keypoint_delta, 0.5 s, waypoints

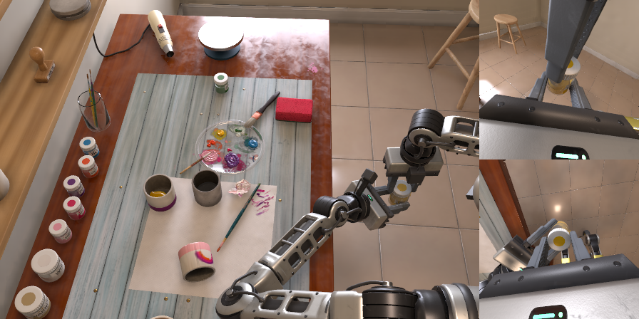R 337 978 636, 0 100 0, 100 0 0, 42. L 336 1025 633, 84 39 38, 42 0 -91, 41. Camera 1138, -3 80 59, 100 4 0

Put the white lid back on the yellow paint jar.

R501504500527501538472500460 L499497501498496509506496491
